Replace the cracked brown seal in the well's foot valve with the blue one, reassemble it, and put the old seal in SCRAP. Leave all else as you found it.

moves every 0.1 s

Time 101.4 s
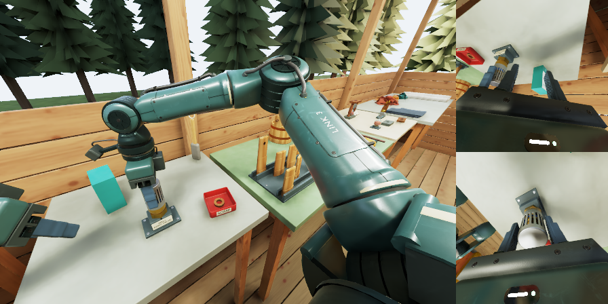C529 R449577329500600500464500593053e523509335 L423563296500588548400500499053e374519213

hold
R500499500500496500500
R499499500500476500500e499502501
R500500501500455501500
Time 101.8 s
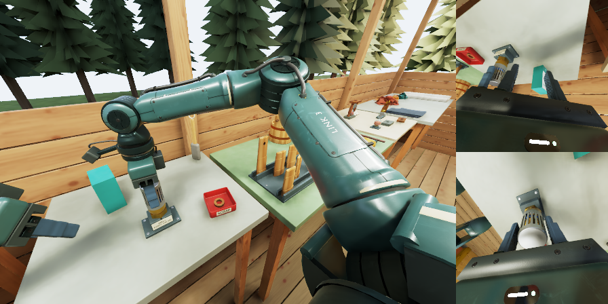C529 R448577329500600501444500583053e523509335 L422563296500588548400500499053e374519213

R500500500499445501500
R500500500500444500500e501510505
R499500500500444500500
R500500500500443500500
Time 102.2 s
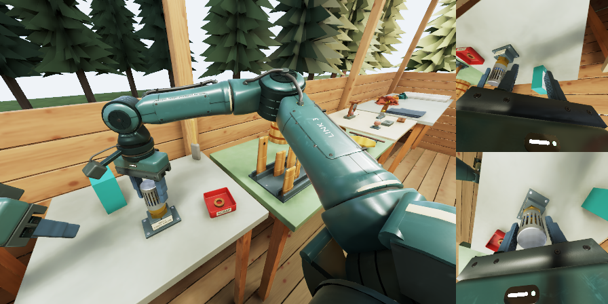C529 R448577329500600500401500515053e523514338 L423563296500588548400500499053e374519213

R501500501500443500500e501509504
R500500500500444500500
R499500500500444500500
R500500501500443500500e500508503
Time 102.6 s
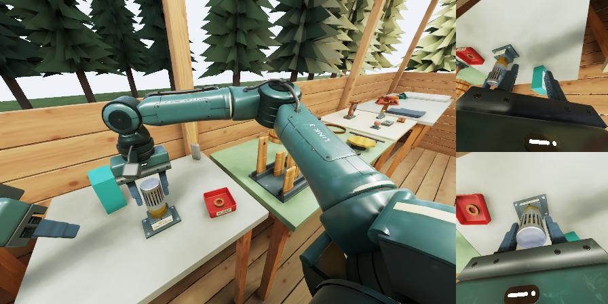C529 R448577329500600500417500445053e523519339 L423563296500588548400500499053e374519213

R501500500500444501500
R500500499500444500500e500507502
R500501500500443500500
R499500500500443500500e500507502
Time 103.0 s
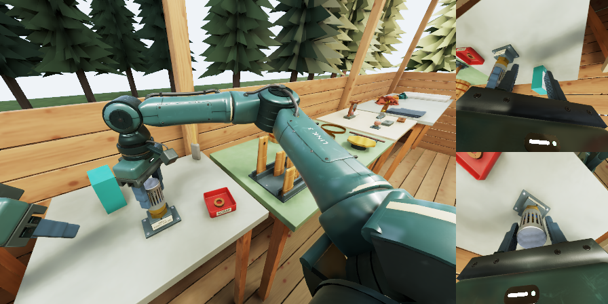C529 R449577329500600500495500400053e523522340 L423563296500588548400500499053e374519213

R500500500500443500500
R500499500500443500500e499505501
R500500501500443500500
R500500501500444500500
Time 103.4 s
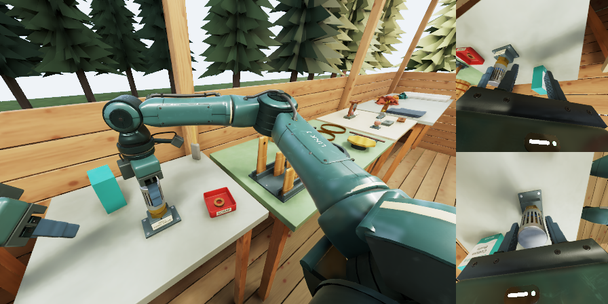C529 R449576329500600500571500430053e523525341 L422563296500588548400500499053e374519213

R500500500500444500500e499504501
R500500500500444500500
R500500500500443500500
R500501500500443500500e500506501
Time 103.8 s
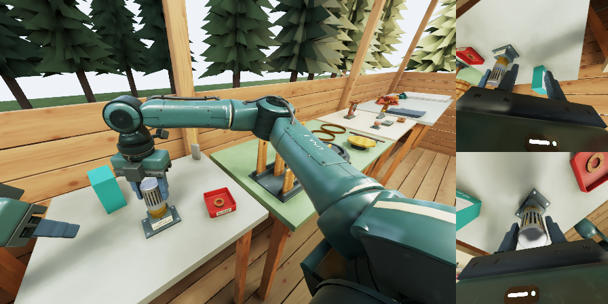C529 R449577329500600500600500505053e522528342 L423563296500588548400500499053e374519212

R500500500500443501500
R500500500500443501500
R500500500500444500500e500504501
R500500500500444500500
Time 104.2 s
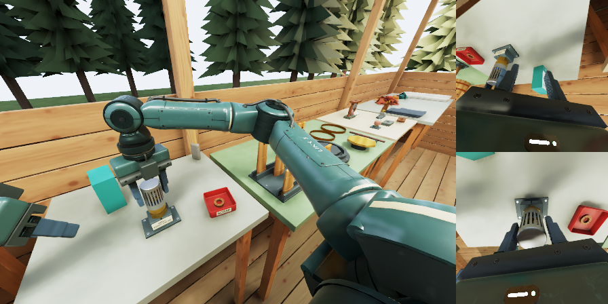C529 R449577329500600500571500571053e522530342 L422563296500588548400500499053e374519212

R500500500500444500500
R500500500500447500500e499502500
R500500500500466500500
hold
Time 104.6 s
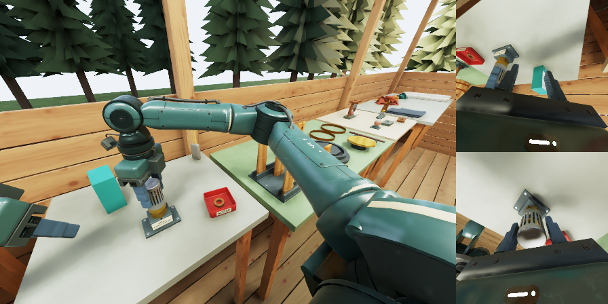C529 R449577329500600500507500600053e522531342 L423563296500588548400500499053e374519213

hold
R500500500500500500482
hold
hold
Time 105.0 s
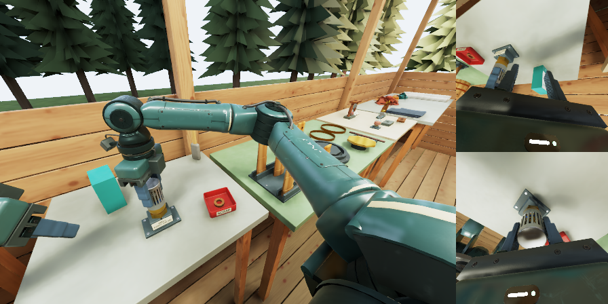C529 R449577329500600500506500600045e522531342 L422563296500588548400500499053e374519213

hold
hold
hold
R500500501500524500500
R500500501500547500500
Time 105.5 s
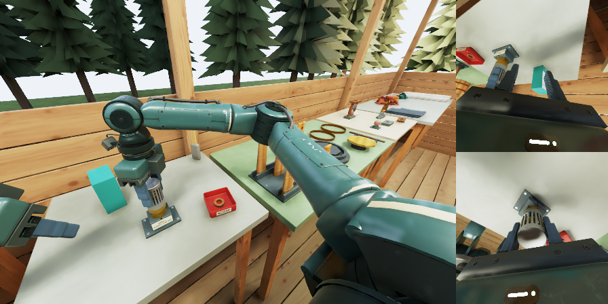C529 R449577329500600500518500598045e522531342 L422563296500588548400500499053e374519213

R500500501500557500500
R500500500500489499500e500501500
hold
hold
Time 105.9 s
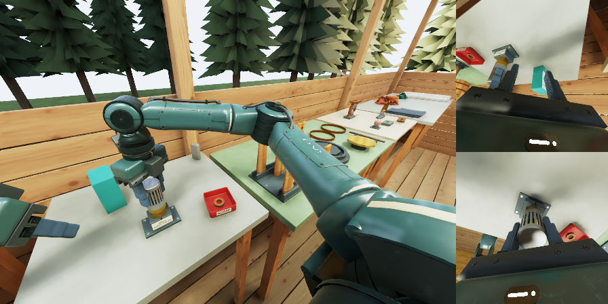C529 R448577329500600500528500596045e522531342 L422563296500588548400500499053e374519213

hold
hold
R500500500500506499500
R500500500500512499500
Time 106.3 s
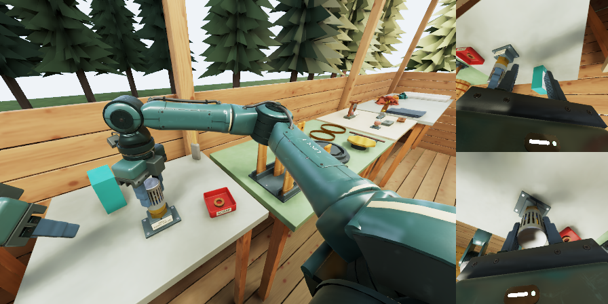C529 R448577329500600500526500597045e522531342 L422563296500588548400500499053e374519212

R500500500500514499500
R500500500500514499500
R500500500500513499500
R500500500500512499500
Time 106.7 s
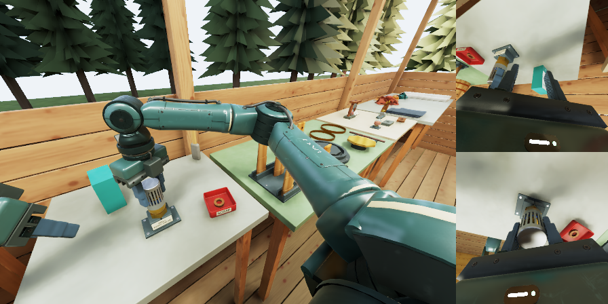C529 R448577329500600500544500590045e522531342 L422563296500588548400500499053e374519213

R500500500499509499500
R500500500499506499500
hold
R500500500499502499500
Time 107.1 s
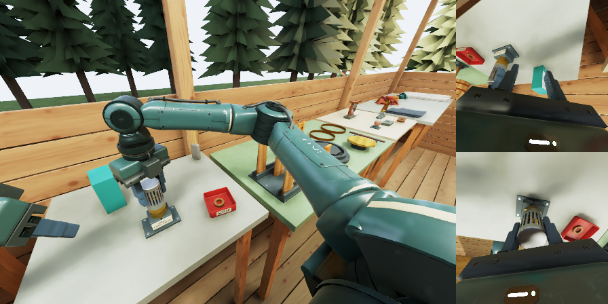C529 R448577329500600500552500585045e522531342 L422563296500588548400500499053e374519213

hold
hold
R500500500499502499500
R500500500499504499500
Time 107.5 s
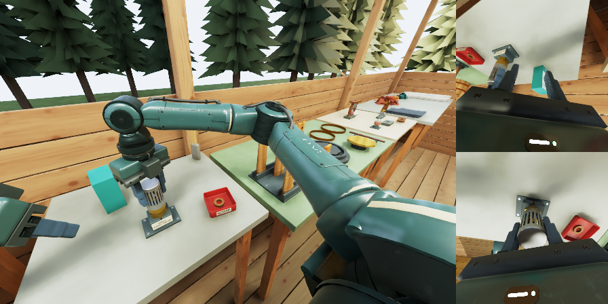C529 R448577329500600500553500585045e522531342 L422563296500588548400500499053e374519213

hold
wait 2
R500500500499503499530
hold
hold
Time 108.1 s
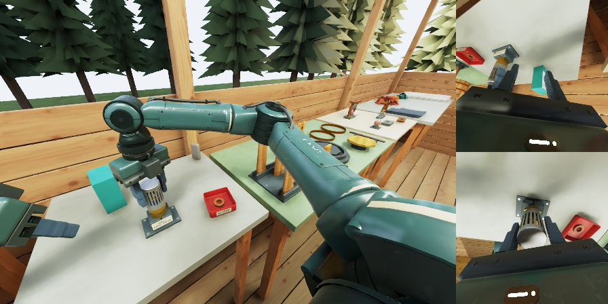C529 R449577329500600500555500584054e522531342 L422563296500588548400500499053e374519212

hold
R500500499500501500500
hold
R500497500e499495499
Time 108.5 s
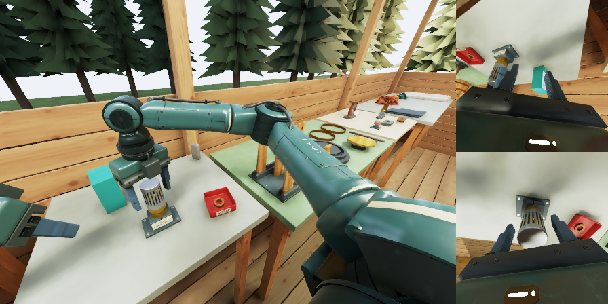C529 R448577329500600500556500583075e522531342 L422563296500588548400500499053e374519213

R500492500e501493499
R500484500e499490498
R500474500
R500465500
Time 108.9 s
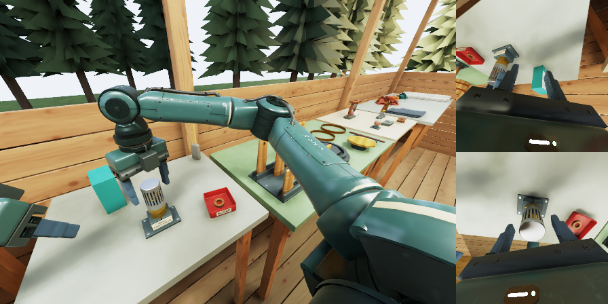C529 R448570329500600500556500583075e522527341 L423563296500588548400500499053e374519212

R500461500
R500461500e497476492
R500464500e499471490
R500470500e499475490
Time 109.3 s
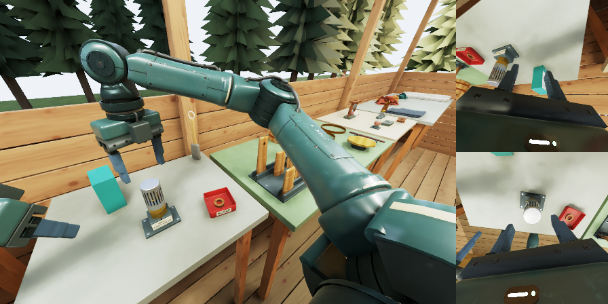C529 R448554329500600500556500583075e521517338 L423563296500588548400500499053e374519213

R500480500e499484493
R500489500e500491496
Re500496498
hold
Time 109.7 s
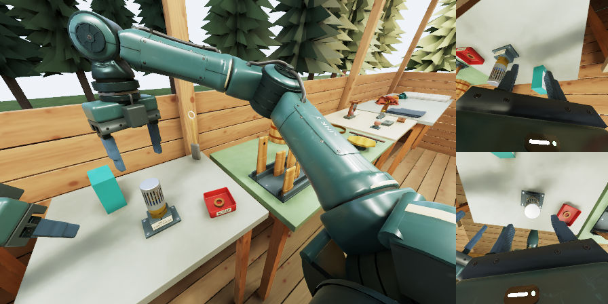C529 R448547329500600500556500583075e521512336 L422563296500588548400500499053e374519213

R500500500
hold
hold
hold
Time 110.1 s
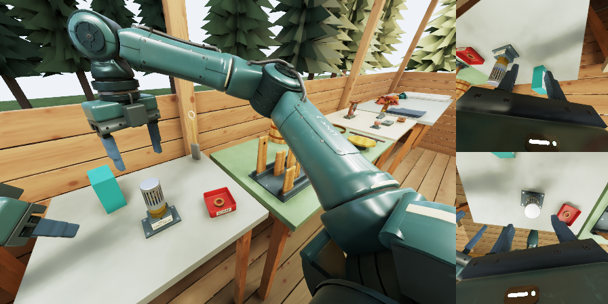C529 R448547329500600500556500583075e521512336 L422563296500588548400500499053e374519213

hold
hold
hold
hold
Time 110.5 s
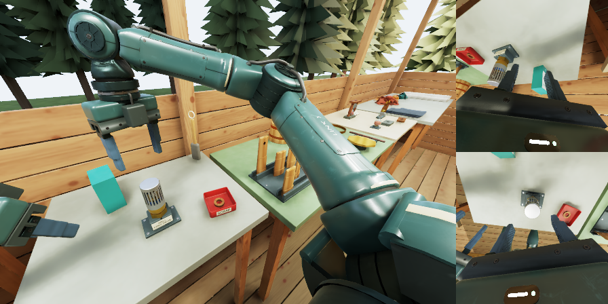C529 R448547329500600500556500583075e521512336 L422563296500588548400500499053e374519212

done
